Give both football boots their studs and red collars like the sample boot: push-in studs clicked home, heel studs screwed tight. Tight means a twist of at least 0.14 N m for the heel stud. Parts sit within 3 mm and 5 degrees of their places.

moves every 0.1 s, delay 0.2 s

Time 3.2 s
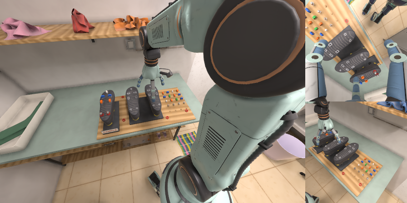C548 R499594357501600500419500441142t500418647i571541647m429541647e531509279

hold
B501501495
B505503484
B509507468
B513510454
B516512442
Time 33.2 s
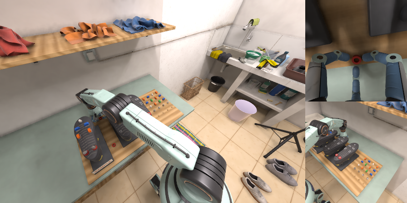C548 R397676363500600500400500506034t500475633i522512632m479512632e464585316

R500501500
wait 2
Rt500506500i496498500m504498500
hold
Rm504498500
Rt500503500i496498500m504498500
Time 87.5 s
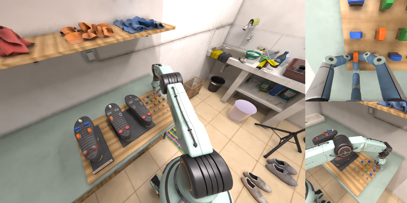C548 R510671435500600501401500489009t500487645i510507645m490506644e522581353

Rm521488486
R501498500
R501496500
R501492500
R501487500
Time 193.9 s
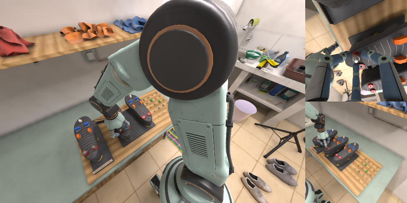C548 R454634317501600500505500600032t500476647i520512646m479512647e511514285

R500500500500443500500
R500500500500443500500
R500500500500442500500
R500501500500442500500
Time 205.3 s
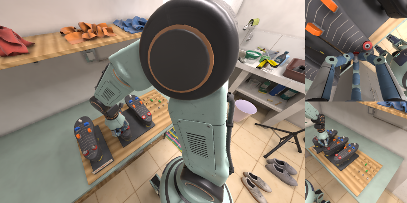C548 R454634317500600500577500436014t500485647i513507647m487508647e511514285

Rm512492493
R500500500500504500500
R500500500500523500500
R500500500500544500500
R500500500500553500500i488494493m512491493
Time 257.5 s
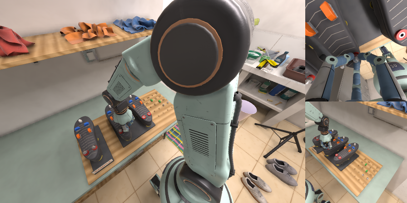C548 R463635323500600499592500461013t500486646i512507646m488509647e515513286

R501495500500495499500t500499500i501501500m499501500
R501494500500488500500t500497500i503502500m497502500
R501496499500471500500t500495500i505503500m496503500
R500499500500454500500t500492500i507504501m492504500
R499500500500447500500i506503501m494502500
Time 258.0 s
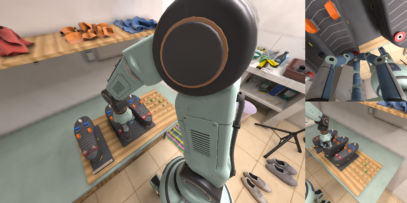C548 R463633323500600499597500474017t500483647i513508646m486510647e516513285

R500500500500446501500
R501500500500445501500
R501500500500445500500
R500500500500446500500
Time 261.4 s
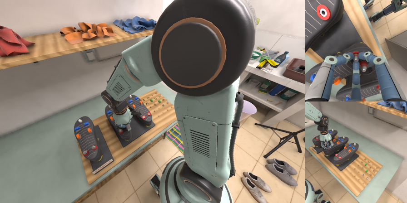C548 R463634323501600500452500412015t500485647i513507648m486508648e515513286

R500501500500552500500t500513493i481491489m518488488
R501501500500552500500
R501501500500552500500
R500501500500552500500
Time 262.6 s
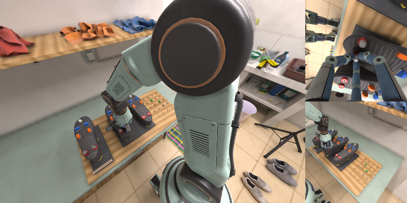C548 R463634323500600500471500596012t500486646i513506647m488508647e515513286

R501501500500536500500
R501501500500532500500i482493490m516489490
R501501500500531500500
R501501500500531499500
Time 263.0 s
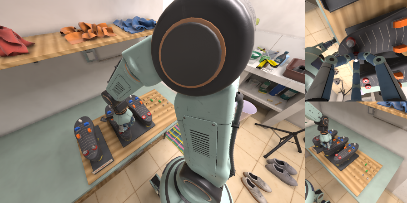C548 R463634323500600500532500595012t500486646i513506647m488508647e515513286

R501501500500530499500
R501501500500530500500
R501501500500531500500
R501501500500531500500
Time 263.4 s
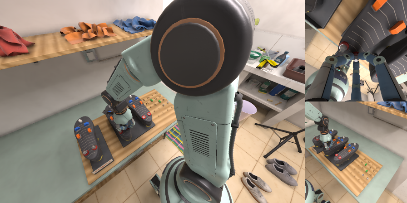C548 R463634323501600500571500570012t500486646i512506647m488507647e515513286

R500501500500531500500
R501500500500531500500
R501501500500530499500
R500501500500530499500
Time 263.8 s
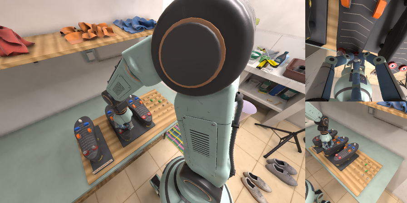C548 R463634323500600500596500529012t500486646i512506647m488507647e515513286

R500501500500531500500
R501501500500531500500
R501501500500529500500i481494490m515488490
R500501500500518500500
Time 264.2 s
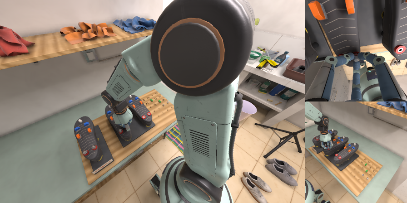C548 R463634323500600500598500483012t500486646i513506647m488508647e515513286

R500500500500489500500t500510495i482497491m513486491
Rt500505498i489502496m507489495
Rt500504498i494498497m507495496
Rt500505497i494496496m508494495
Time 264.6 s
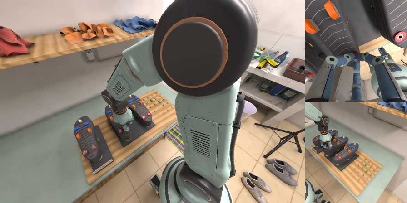C548 R463633323500600500597500475007t500487645i509505645m490507646e515513285

R499503499500500500500t500506497i493495496m509494495
Rt500505498i495496497m507495496
R499502500t500497500i503502500m498500499
R499501500t500488501i513507502m488506501
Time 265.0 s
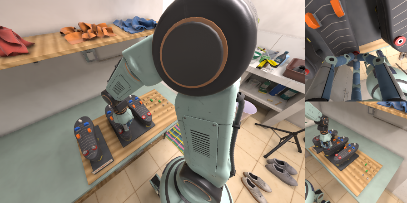C548 R463633323500600500597500475008t500486646i509505645m491507645e515513285

Rt500485501i516509502m484508501
R500499500t500488501i515508502m485508502
R500496500i508504500m492504500
R500492500i503502500m497501500
R500488500
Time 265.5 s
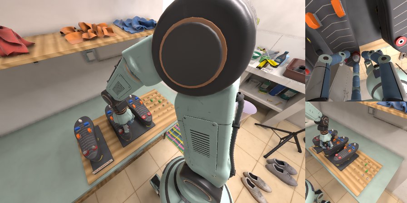C548 R463633323500600500597500475040t500472647i524514647m476514646e516513285

R504487505500494500500
R512489513500483500500
R521493524500474500500
R529496535500468500500
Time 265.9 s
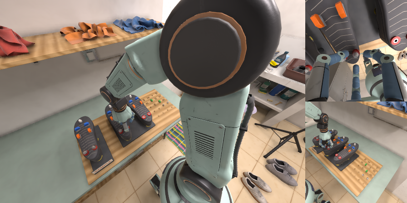C548 R464628325500600500598500483042t500471647i525515647m475514646e519511284

R536500543500464500500
R540502547500459500500
R542504549501455500500
R542506549501453500500
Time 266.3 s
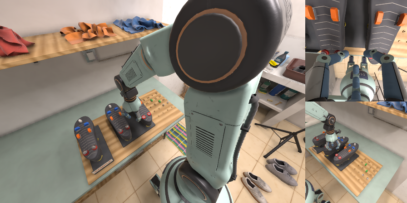C548 R478627341500600499594501533042t500471647i525515647m475514646e522512288

R542508548501453499500
R542511549501451499500
R541515548501451500500
R541520548501451500500
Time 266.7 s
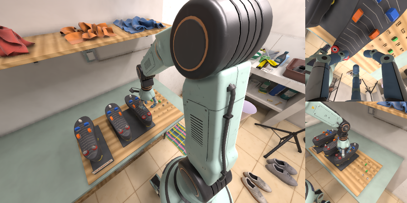C548 R497630362500600499550501587042t500471647i525515647m474514646e523516299

R539526546502453499500
R536532542502455499500
R530539536501458500500
R523546528501462500500
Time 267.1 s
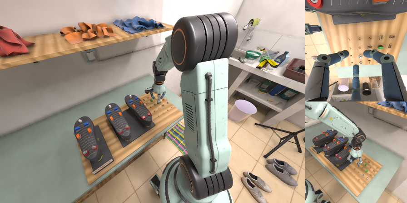C548 R515639382500600499479501598043t500471647i525515647m474514646e526525317

R516546519501466499500
R509539510501470499500
R503528504501479500500
R501517501501491500500
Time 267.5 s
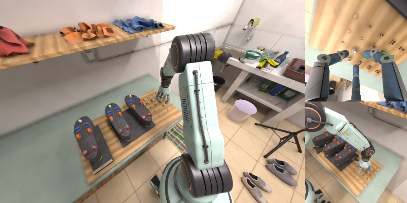C548 R524658392500600499431501572043t500471647i525515647m474514646e528537331

R500508500
R500504500
hold
hold
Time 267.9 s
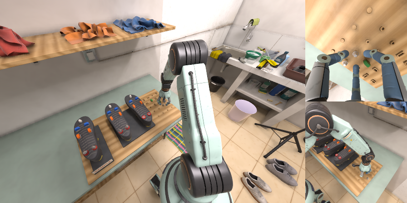C548 R525665393500600499422500562043t500471647i525515647m474514646e527539333

hold
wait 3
R500507500t500505500i496497500m504498500
R500514500
R500515500t500505500i496497500
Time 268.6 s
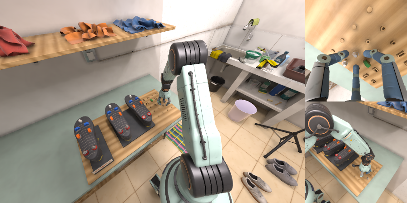C548 R525666393500600500422500562041t500472647i525515647m475514646e527540334

R500511500t500505500i496498500m504498500
R500506500t500505500i496498500m504498500
Rt500505500i496498500
Rt500505500i496498500m504498500
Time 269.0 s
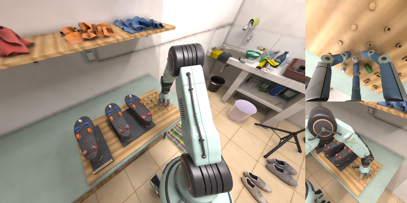C548 R525671393500600500422500562029t500479647i520511647m480512646e527543336

Rt500505500i496498500m504498500
Rt500505500i496497500m504498500
Rt500505500i495497500m504498500
Rt500500499i495497500m504498500
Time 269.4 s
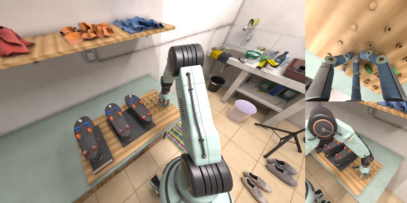C548 R525671393500600500422500562019t500484647i515509647m484509646e527543336

R500500500t500499499i495497500m499500500
R500498500t500505498i496498498m504497498
R500496500t500511496i490495494m510494495
R500492500t500514494i487493491m515492492
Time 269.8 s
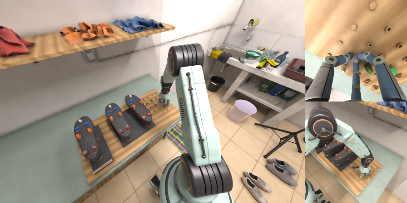C548 R525670393500600500422500562016t500484647i512507648m484509647e527543336

R500488500501498500500t500511495i490494493m512493493
R500483499501488500500i490493493
R499477498500477500500
R497467496500468500500m512492493
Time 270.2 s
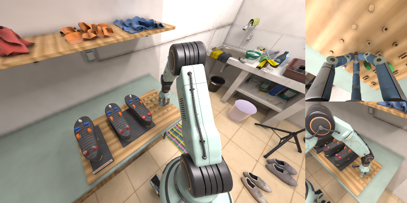C548 R525665393500600501417500556013t500487646i512507646m486509646e527539333

R494458491500462500500t500511495i487492493m514491493
R488454483499457500500t500513494i486491492m515490491
R482454475499454500500i485491491
R476460467500451500500m516490490
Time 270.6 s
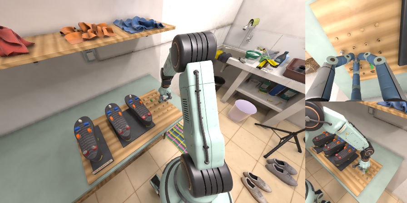C548 R522648389500600501400500503013t500487646i512507646m486509646e527529322

R472468461500450500500
R470476458499449500500
R468481456499448500500
R467487455500451500500
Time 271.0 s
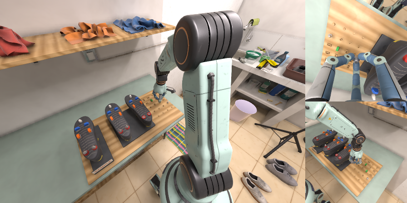C548 R510633373500600501426500433013t500487647i512507646m486508646e525518305

R467492453500453500500
R468496455499455500500
R470498458499458500500
R475501466499465500500
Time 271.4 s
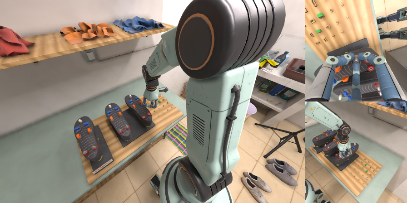C548 R495629353500600501490501400013t500487647i512507646m486508646e524512291

R481504474499471500500
R489505485499482501500
R495505493499493501500
hold
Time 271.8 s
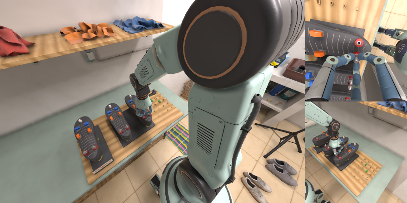C548 R487630341500600501533500406013t500487647i512507646m486508646e524511286

hold
R500500500
hold
hold
hold
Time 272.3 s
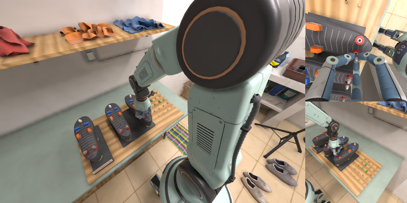C548 R486631340500600500534500406013t500487647i512507646m486508646e524511286

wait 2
R500502501i486490491m515489490
R500504503
R500506502
R500506501
R500505500
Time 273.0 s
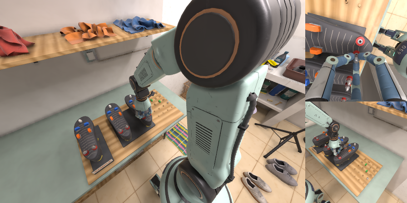C548 R486632341500600500534500406013t500487647i512506646m486508646e523512287

R500504500
R500503500
hold
hold
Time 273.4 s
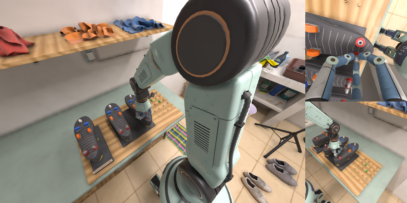C548 R486634341500600500534500406013t500487647i512507646m486508646e522512289

R500501501500512500500
R500501501500533500500
R500501501500547500500
R500501501500551500500
R499501501500553500500i485491491m514488491
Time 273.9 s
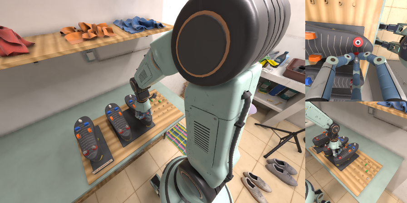C548 R487634341500600500503500400013t500487647i513507646m487509646e522512288

R499500501500553500500
R499501501500552500500
R499501501500552500500
R499501502499552501500
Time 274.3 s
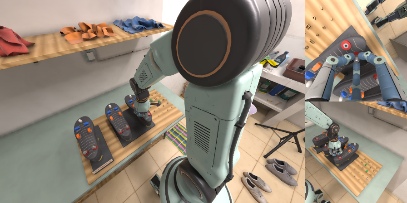C548 R487634341500600500430500428013t500487647i513506646m487509645e522512288

R499501502499552501500
R499501502500552500500t500513493i483493491m512488492
R499501502500553500500
R500501502500552500500
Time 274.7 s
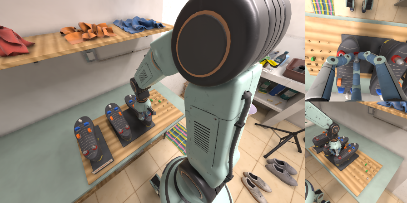C548 R487634341500600500400500499013t500487647i514506646m488509645e522512289

R500501502500552500500
R500500502500552500500
R500501503500552500500
R500501503500553500500
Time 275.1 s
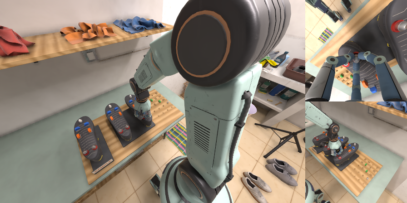C548 R487634341500600500429500570013t500486647i513506646m487508645e522512289

R500501502500553501500
R501501502500553501500
R501501502500553500500
R501501502500552499500
